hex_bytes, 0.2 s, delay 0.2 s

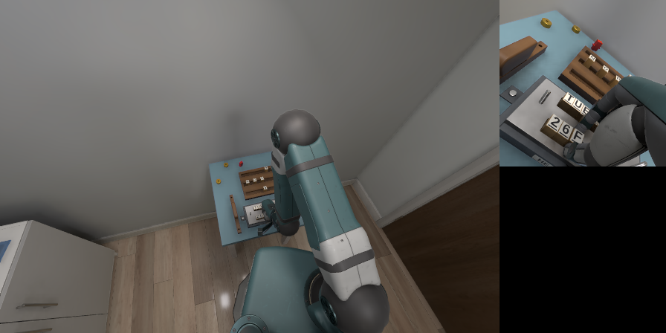R 68 861 317, -9 100 0, -21 -2 98, 4, tips 16 34 124, 16 61 126, 7 45 63. Base. Head 14 56. Camera 899, 0 83 56, 100 0 0

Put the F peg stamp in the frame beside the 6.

800800800800800800F1D7F379781A7F387481A800800800800800800800800
